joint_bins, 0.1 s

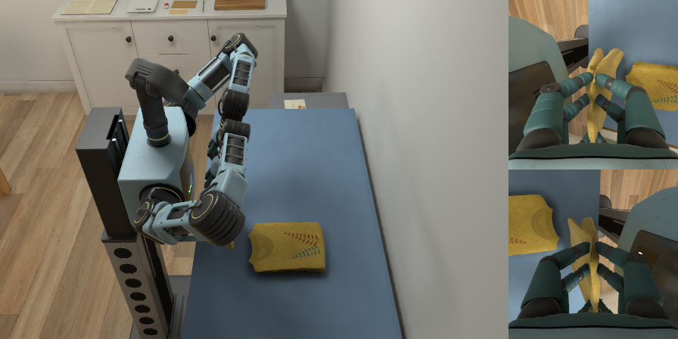R joints 135 36 -98 130 -35 83 87, 215 -72 295, -27 0 -96, -96 0 27, 1, tips 19 -10 128, 19 8 129, -19 10 129, -19 -9 129. L joints 123 36 -87 131 -41 88 95, 213 67 293, -26 0 -97, 97 0 -26, 1, tips 17 10 129, 19 -8 129, -19 -10 130, -19 9 129. Torso joints 655. Base. Camera 350 -1039 1290, -2 73 -69, 100 0 -3

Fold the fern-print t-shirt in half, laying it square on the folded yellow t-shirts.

128 128 128 128 128 128 128 0 128 128 128 128 128 128 128 128 128 128 128 128 128 128 128 128 128 128 128 0 128 128 128 128 128 128 128 128 128 128 128 128 128 132 113 128
